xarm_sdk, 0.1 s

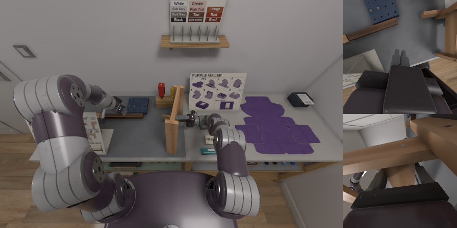R 519 -44 116, -2 100 0, -1 0 -100, 70. L 479 258 280, 33 -18 -93, -49 -87 -1, 6. Base. Head -1 53. Camera 19 -2 866, 60 -1 -80, -2 -100 0
right.set_servo_cartesian([519.1, -44.3, 116.0, -89.9, 0.8, 0.9])
right.set_gripper_position(632)
left.set_servo_cartesian([478.7, 258.3, 279.8, -179.3, -22.1, -29.9])
left.set_gripper_position(56)
base.move(0.0, 0.0, 0.0)
head.move(-1.3, 53.0)

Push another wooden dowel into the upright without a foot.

right.set_servo_cartesian([519.8, -44.4, 110.4, -89.6, 1.7, 0.7])
right.set_gripper_position(553)
left.set_servo_cartesian([478.3, 258.3, 280.2, -179.3, -22.1, -29.9])
left.set_gripper_position(4)
